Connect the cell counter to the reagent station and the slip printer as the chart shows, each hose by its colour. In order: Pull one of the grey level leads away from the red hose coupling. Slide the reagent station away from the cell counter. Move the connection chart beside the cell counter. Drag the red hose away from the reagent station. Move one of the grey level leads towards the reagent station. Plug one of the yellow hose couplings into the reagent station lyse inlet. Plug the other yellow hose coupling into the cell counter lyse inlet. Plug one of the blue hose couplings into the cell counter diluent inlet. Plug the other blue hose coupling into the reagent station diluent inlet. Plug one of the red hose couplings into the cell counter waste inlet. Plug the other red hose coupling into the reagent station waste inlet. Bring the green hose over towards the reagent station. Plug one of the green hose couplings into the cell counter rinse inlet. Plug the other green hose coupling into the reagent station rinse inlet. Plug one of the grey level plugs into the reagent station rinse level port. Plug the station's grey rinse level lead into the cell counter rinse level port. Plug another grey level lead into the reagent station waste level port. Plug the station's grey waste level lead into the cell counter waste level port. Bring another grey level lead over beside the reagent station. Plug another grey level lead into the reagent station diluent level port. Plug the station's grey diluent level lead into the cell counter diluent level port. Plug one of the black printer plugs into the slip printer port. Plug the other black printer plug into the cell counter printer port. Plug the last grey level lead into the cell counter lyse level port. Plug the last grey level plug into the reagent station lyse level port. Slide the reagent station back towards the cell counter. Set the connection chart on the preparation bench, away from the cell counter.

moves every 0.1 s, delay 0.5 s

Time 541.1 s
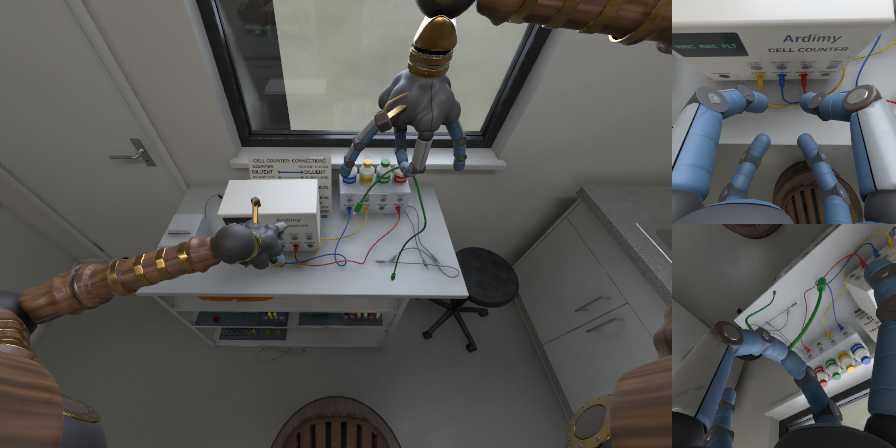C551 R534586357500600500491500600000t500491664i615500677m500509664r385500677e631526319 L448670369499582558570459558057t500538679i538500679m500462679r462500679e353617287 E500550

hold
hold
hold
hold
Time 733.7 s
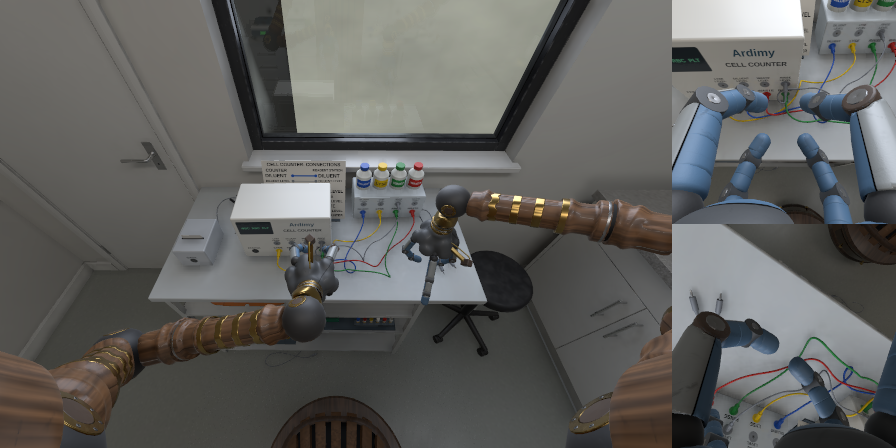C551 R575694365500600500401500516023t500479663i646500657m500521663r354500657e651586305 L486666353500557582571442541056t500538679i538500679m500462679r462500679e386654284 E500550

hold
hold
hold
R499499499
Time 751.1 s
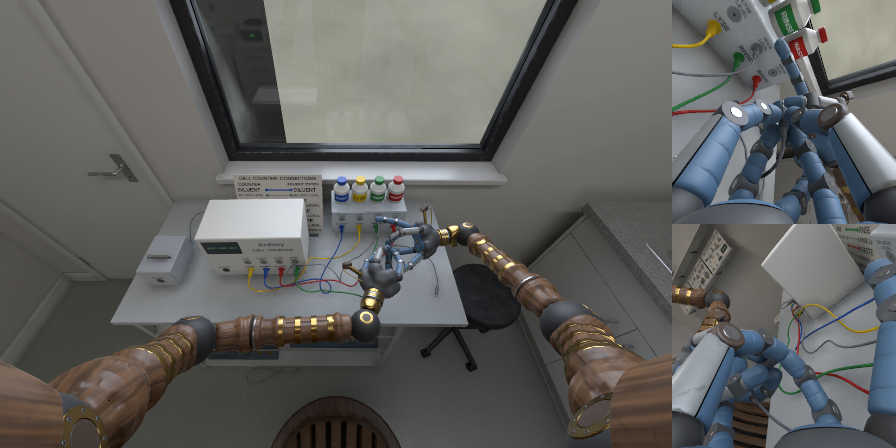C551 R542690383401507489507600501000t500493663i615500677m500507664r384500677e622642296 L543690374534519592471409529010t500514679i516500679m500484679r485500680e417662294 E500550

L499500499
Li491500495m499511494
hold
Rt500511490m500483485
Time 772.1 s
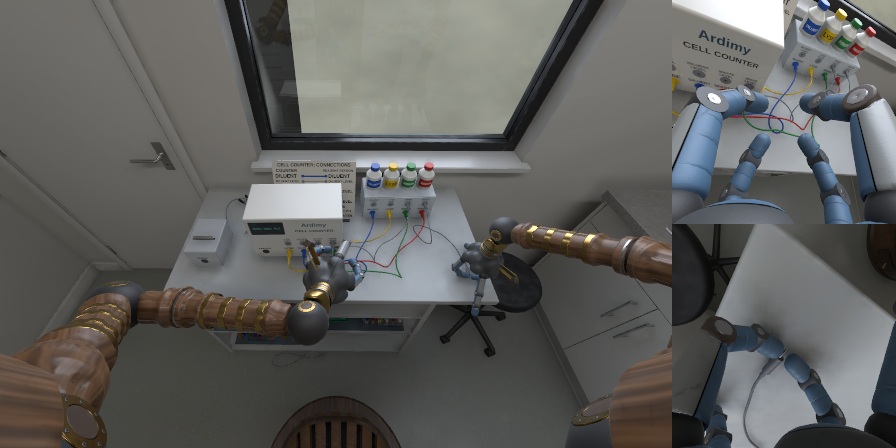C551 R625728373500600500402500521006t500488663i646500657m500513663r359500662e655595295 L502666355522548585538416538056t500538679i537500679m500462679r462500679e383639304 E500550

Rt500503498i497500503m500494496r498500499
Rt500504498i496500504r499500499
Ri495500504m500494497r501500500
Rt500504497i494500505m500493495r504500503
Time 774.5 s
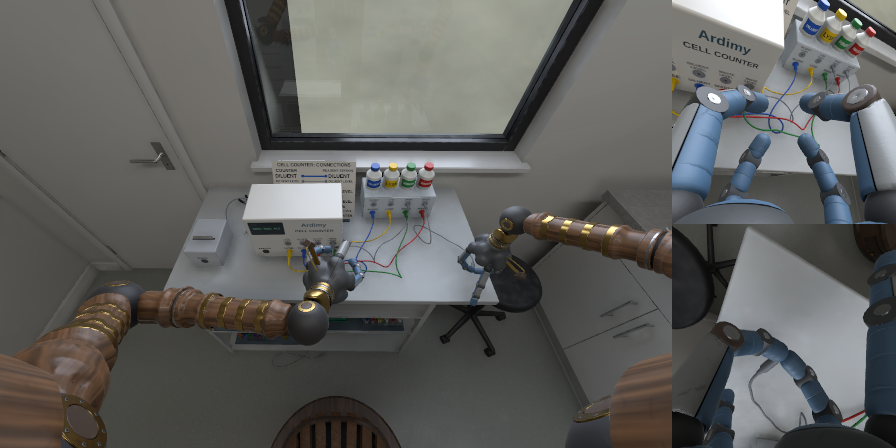C551 R622714372493600498407494536000t500493663i625500674m500508663r383500677e659587291 L502666355522548585538416538056t500538679i537500679m500462679r462500679e383639304 E500550

R484486496494515507500m500478479r496500498e500503498
R483487497494515507500t500515487m500477479e499504501
R483488498494516507500t500515486m500477478e499504501
R483487497493516507500
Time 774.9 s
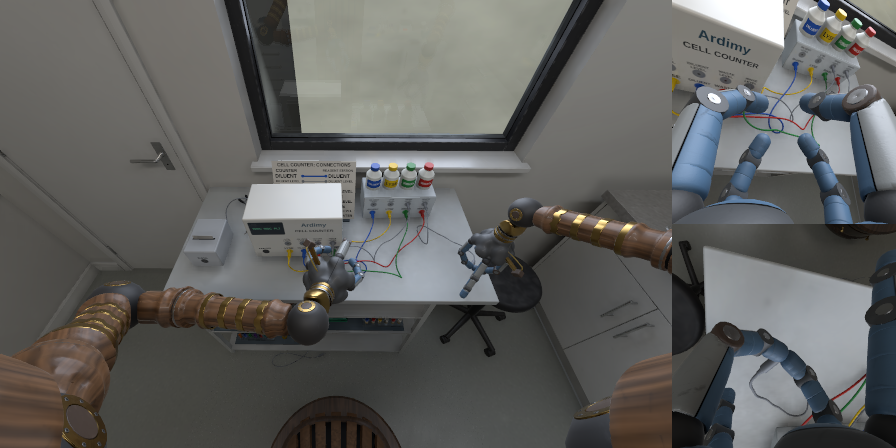C551 R617706370482598495420488559000t500493663i627500672m500508663r384500677e661586288 L502666355522548585538416538056t500538679i537500679m500462679r462500679e383639304 E500550

R483487497492515507500t500516485m500475476r501500500
R483489498492514506500
R482490498492514506500t500517484i501500499m500474474r502500501
R481490498491515506500
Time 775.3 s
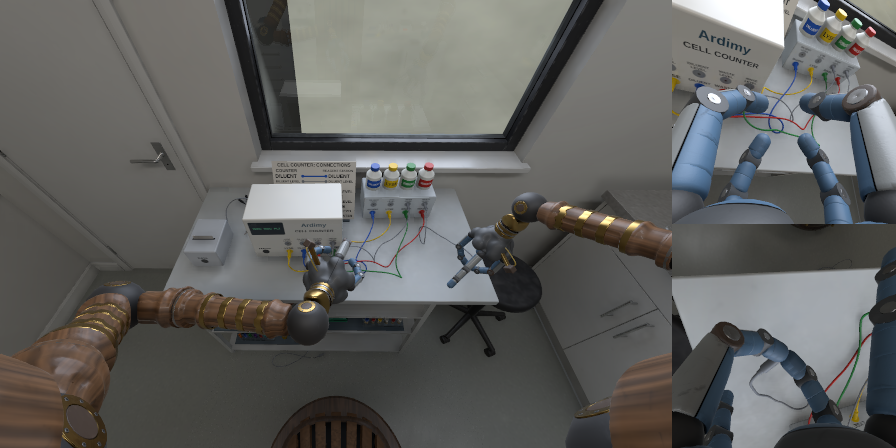C551 R610700369470595492438487577000t500493663i629500671m500508663r380500675e661586286 L502666355522548585538416538056t500538679i537500679m500462679r462500679e383639304 E500550

R481491499491515506500e497504505
R481492499491514506500i502500498m500473473r502500501
R481492499490513506500
R480492499489513506500
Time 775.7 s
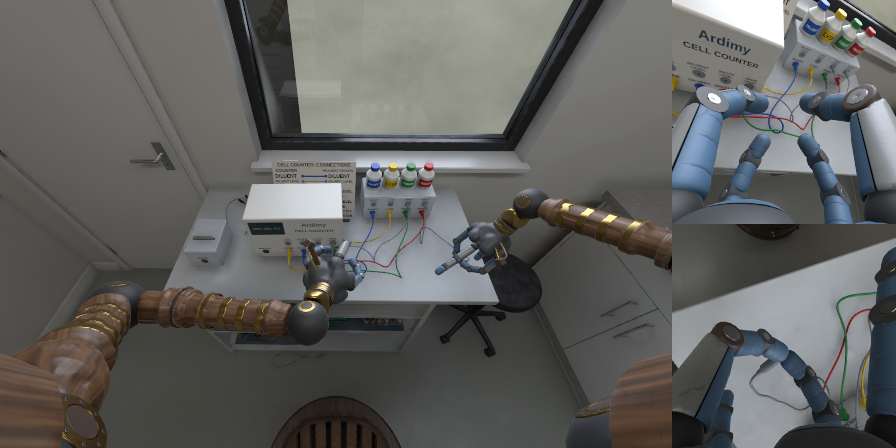C551 R602695369459591489458493591000t500493663i629500671m500508663r381500675e661588286 L502666355522548585538416538056t500538679i537500679m500462679r462500679e383639304 E500550

R479492500489514505500
R478493501489513505500e494505509 L499500499500500499500
R477494501489513505500e494506509 L503505498501498495500
R477494501489513505500e494508508 L507511497503495491500
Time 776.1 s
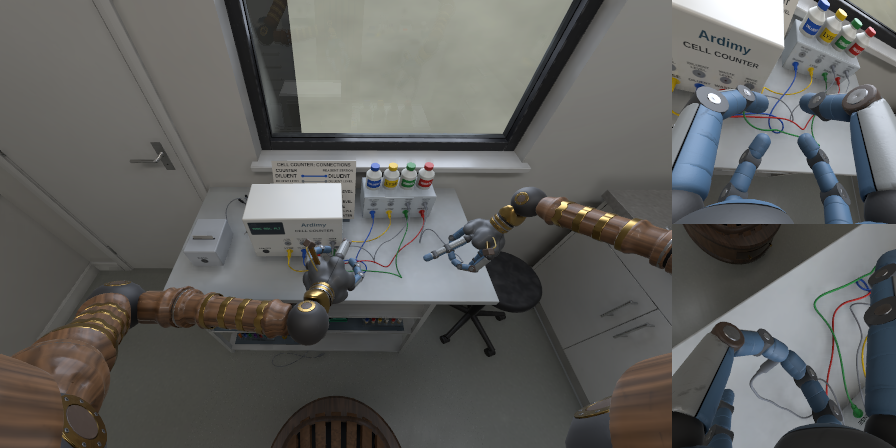C551 R594692368449585486479504598000t500493663i624500674m500508663r383500676e660590287 L502666355522548585538416538056t500538679i537500679m500462679r462500679e383639304 E500550

R477495501488512505500e493510508 L509514496503494488500
R478495501487511505500e491511511 L509513496503494487500
R477496502487511505500e491510511 L508512496503494487500
R476497503487511505500e491509511 L507511497504495486500
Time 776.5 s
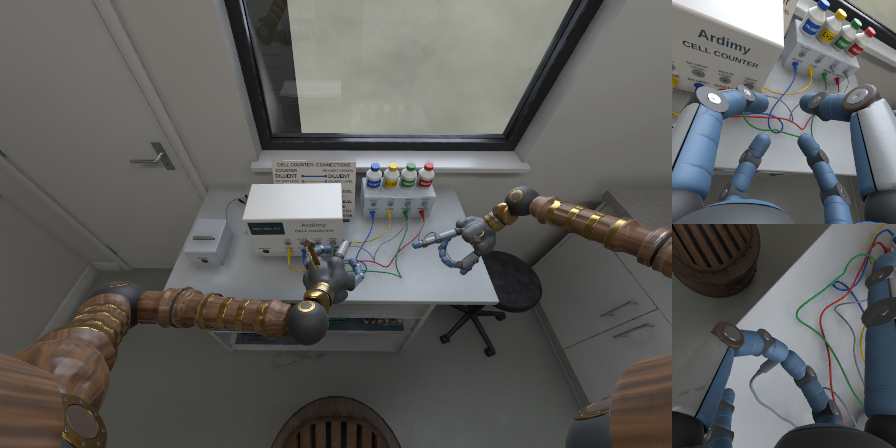C551 R584689369440578483499520598000t500493663i623500675m500508663r383500676e658592290 L503667355522547585535414538056t500538679i537500679m500462679r462500679e384640303 E500550

R477498503487511505500e491509510 L507512497504495486500
R477497503487511505500 L507511497503495487500
R477498503486510504500 L506510497503496487500
R477499503486510504500 L507510497503496486500
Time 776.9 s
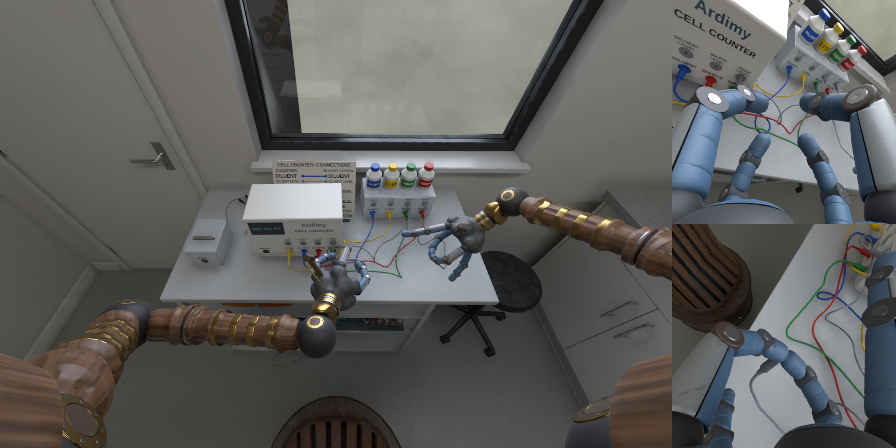C551 R574687370431570480514540591000t500493663i623500675m500508663r383500676e656595294 L507673354522539589515408536056t500538679i537500679m500462679r462500679e388649295 E500550

R475499505485509504500 L506510498503496486500
R474499506485509505500 L506510497503497486500
R474500506485509505500 L505510498503497486500
R474501507485508504500e482523510 L506510498503497486500e509511487
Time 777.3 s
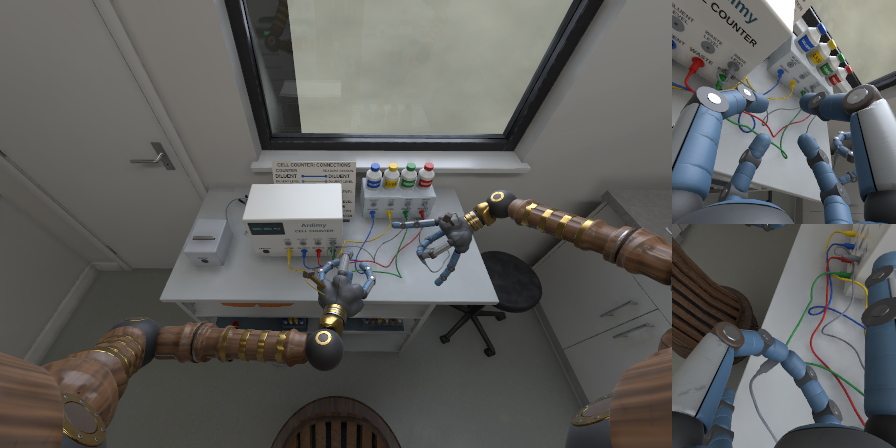C551 R564686371423560478524559577000t500493663i623500675m500508663r383500676e652599298 L511677354522529593493405532056t500538679i537500679m500462679r462500679e391655289 E500550

R474502508485507504500e480524511 L507510498504498485500e509511487
R474503508484507504500e478524511 L506510499504498485500e510509490
R476504509484507503500e476526509 L506510499503498486500e510507491
R475505510484507504500e473529509 L506511500503498486500
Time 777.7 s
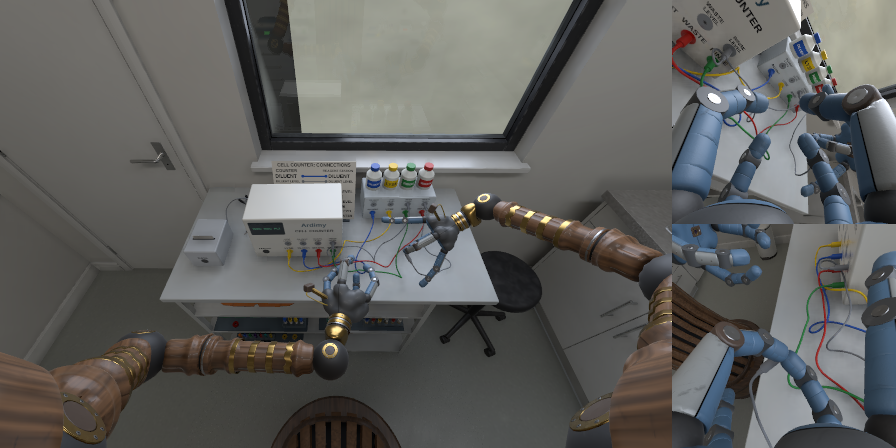C551 R553686374416550477529577557000t500493663i623500675m500508663r383500676e646605302 L514682353522520595471408526056t500538679i537500679m500462679r462500679e394659283 E500550

R471507515485506504500e466531512 L506511501503499486500
R469510518487505503500e461530516 L506511502503500486500
R471511518489504502500e462522518 L505511505503500485500
R477509515492503501500e467515516 L504511508503500486500
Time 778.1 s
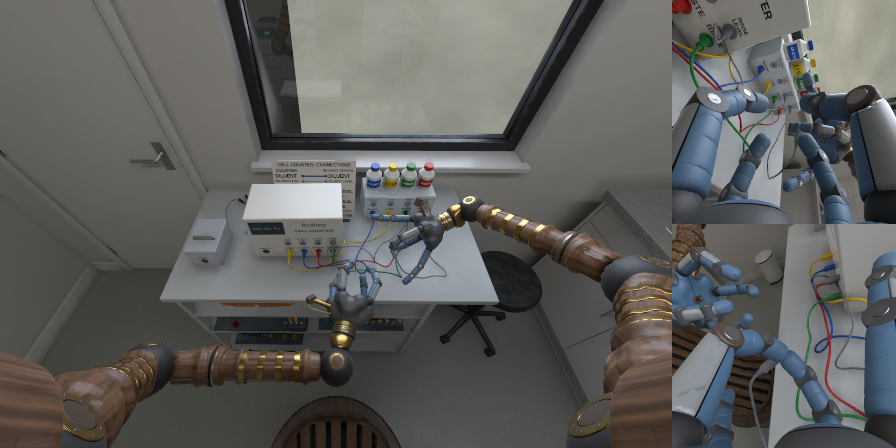C551 R542687378411539475530589533000t500493663i623500675m500508663r383500676e637616306 L517686353522510597451415520056t500538679i537500679m500462679r462500679e399663278 E500550

R488505508496502501500 L504510510503500487500
R496501501t500516485i506500496m500475475r502500501 L503507510502500489500
Rt500514487m500477478 L502504505501500494500
Rt500511491i504500498m500482484r505500502 L500501501
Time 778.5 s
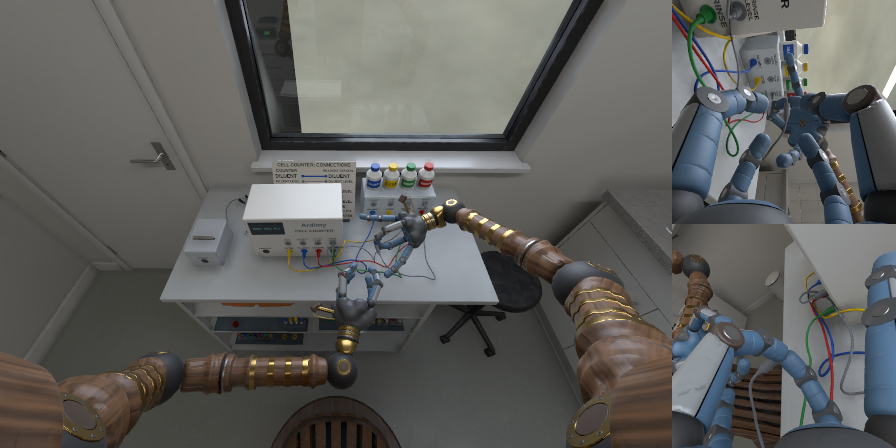C551 R531690385408530474527595513000t500493663i623500675m500508663r383500676e626626310 L520690355522502597435426516056t500538679i537500679m500462679r462500679e403666276 E500550

Rt500508493m500486488
Ri504500497r502500501 L498499500
Ri503500498r499500500
hold
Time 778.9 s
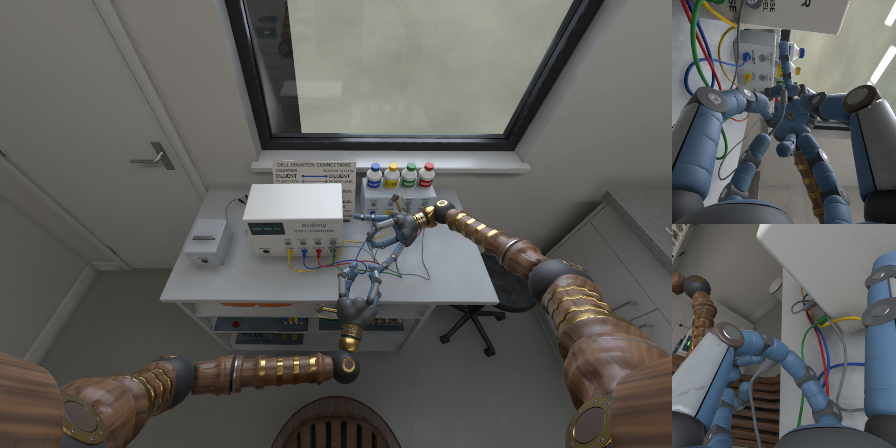C551 R527692388407527474526596507000t500493663i623500675m500508663r384500677e618630314 L522694359521494597422438513056t500538679i537500679m500462679r462500679e409668274 E500550

Ri498500501r498500499
Ri498500501
L500497500499500503500t500497499i497500499m500503499r503500499
Ri498500501 L501494504498499510500t500488495i484500493m500516493r516500493
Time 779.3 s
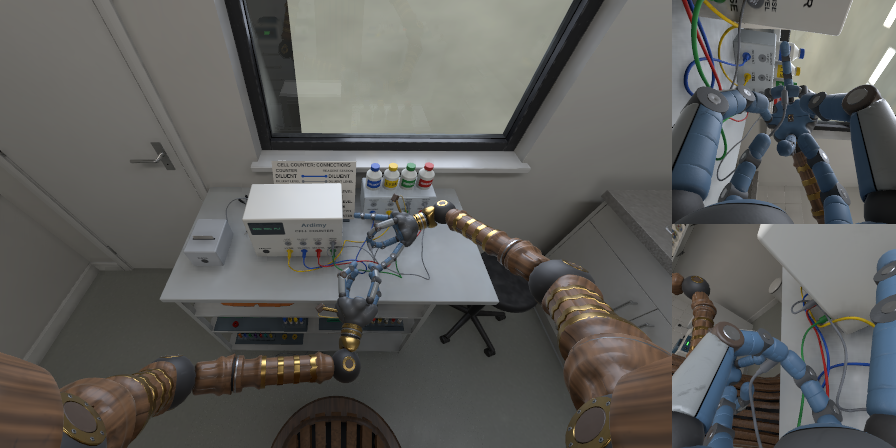C551 R527692388407527474526596507000t500493663i627500672m500508663r387500678e618630314 L522694360521494597422438513056t500538679i537500679m500462679r462500679e409668274 E500550

L502492507496498516500t500497499i496500499m500504499r504500499
L503492507495499518500t500489495i483500493m500517493r516500493
Ri497500501 L503492507496499517500t500506503i508500504m500493504r493500504e503501500
L502491507496499517500e505502499
L502494511496500513500m500489505e506502501
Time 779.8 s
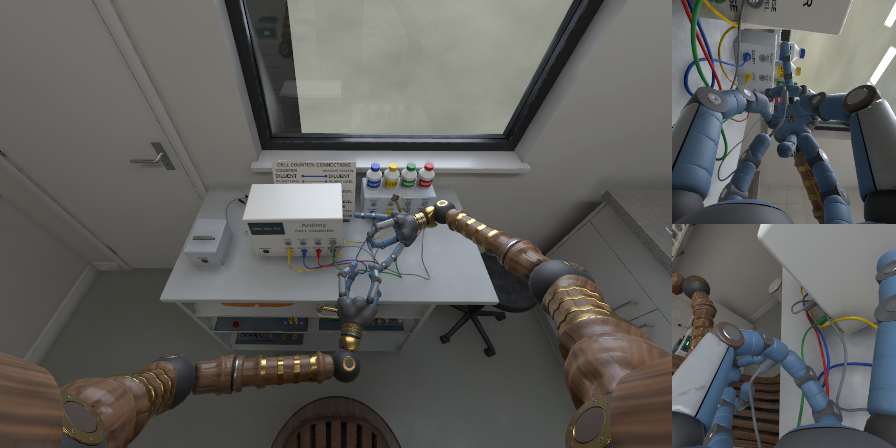C551 R527692388407527474526596507000t500493663i626500673m500508663r385500677e618630314 L522694360521496598425435514053t500536678i536500678m500463678r463500678e408668275 E500550

Ri496500502 L503498520498500506500e509502502
L504502524e511502502
Ri495500502 L504502523e511502502
L504502519e510502502
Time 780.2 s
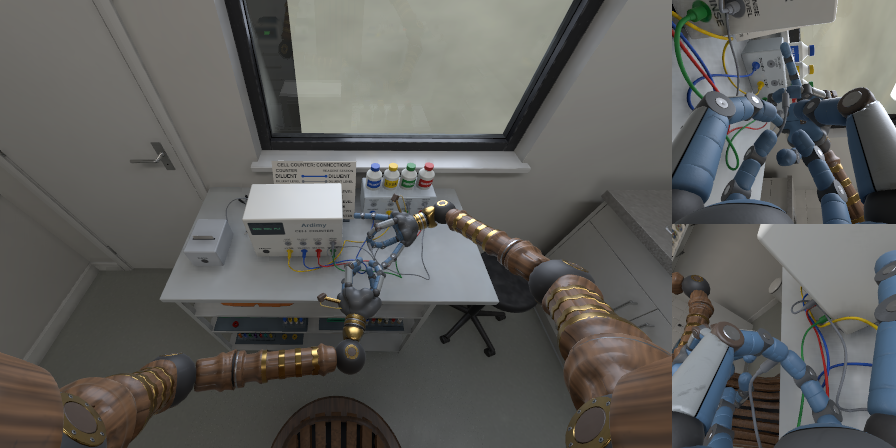C551 R527692388407527474526596507000t500493663i622500674m500508663r385500677e618630314 L524691364519508598444419517038t500530676i527500675m500473675r472500675e410669275 E500550

L506502513e511502501
L507501508e511502500
L505500504e509502499
L502500502
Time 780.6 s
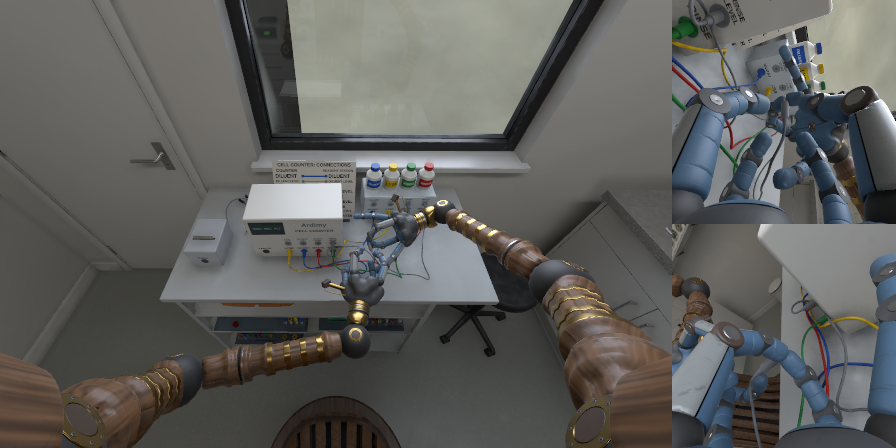C551 R527692388407527474526596507000t500493663i619500676m500508663r385500677e618630314 L526691373518512598452415519051t500536679i535500679m500465679r465500679e414670275 E500550

hold
hold
hold
hold
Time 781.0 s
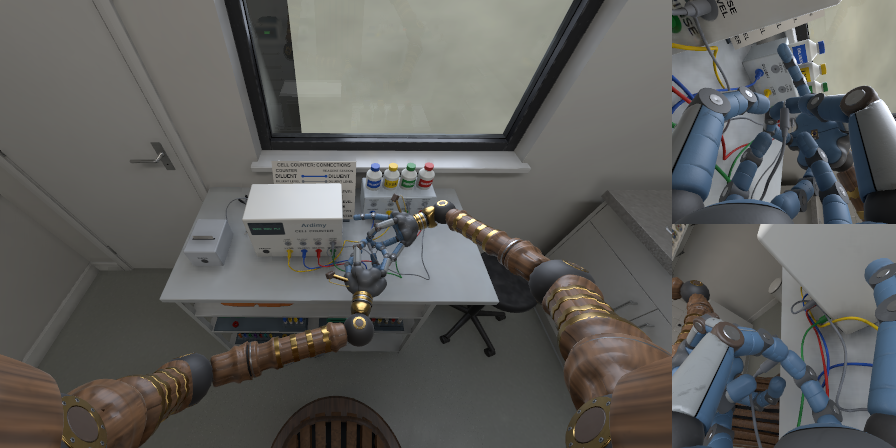C551 R527692388407527474526596507000t500493663i616500677m500508663r385500677e618630314 L528692379517512598451415519051t500536679i535500679m500465679r465500679e419671275 E500550

hold
hold
L499499498
hold
hold
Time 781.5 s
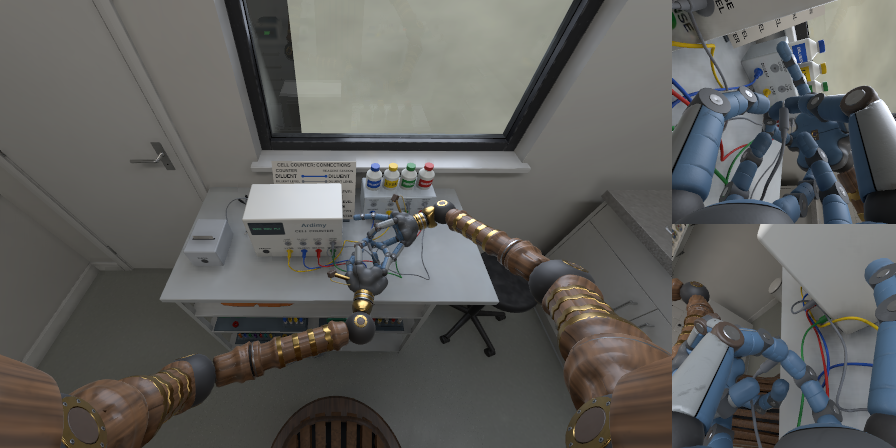C551 R527692388407527474526596507000t500493663i616500677m500508663r385500677e618630314 L529692379518512598451415519051t500536679i535500679m500465679r465500679e419671275 E500550

hold
Lt500495500i495500500m500505500r505500500
hold
Lt500495500m500505500
Lt500495500i495500500m500505500r505500500
Lt500495500i495500500m500505500r505500500
Lt500495500i495500500m500505500r505500500
